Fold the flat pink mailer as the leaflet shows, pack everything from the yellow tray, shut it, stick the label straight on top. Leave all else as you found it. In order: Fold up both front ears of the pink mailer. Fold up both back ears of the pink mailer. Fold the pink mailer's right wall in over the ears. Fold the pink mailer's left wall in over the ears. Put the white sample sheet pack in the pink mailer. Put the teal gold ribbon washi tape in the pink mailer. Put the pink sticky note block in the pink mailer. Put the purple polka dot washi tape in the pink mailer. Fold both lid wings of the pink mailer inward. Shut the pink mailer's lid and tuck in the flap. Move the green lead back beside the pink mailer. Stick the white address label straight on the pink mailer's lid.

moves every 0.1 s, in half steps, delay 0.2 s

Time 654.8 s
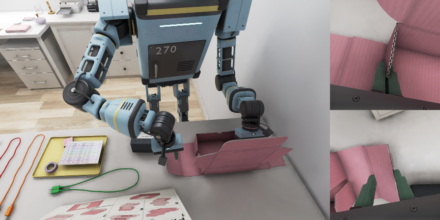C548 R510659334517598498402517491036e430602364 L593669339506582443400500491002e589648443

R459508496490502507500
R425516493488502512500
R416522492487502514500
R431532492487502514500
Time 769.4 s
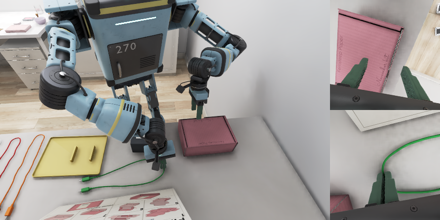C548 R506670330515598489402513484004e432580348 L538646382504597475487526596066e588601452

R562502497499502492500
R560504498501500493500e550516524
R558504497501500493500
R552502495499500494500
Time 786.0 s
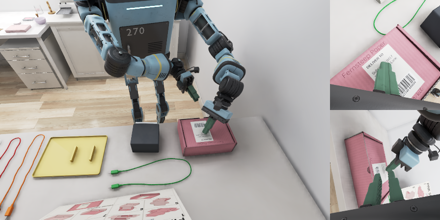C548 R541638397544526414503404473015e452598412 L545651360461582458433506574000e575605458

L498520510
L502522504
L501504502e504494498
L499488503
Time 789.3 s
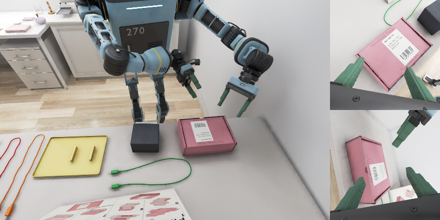C548 R541631401543532416503406466081e452595411 L570629371460582459434506575080e593596470

hold
hold
hold
hold
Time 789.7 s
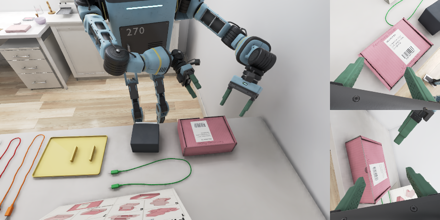C548 R541631401543532416503406466081e452595411 L570629371460582459434506575080e593597469

hold
hold
hold
hold
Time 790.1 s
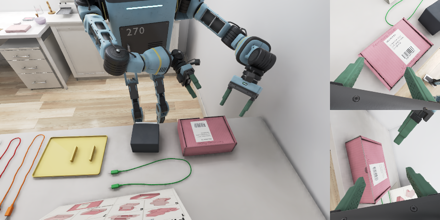C548 R541631401543532416503406466081e452595411 L570629371460582459434506575080e593597469

done
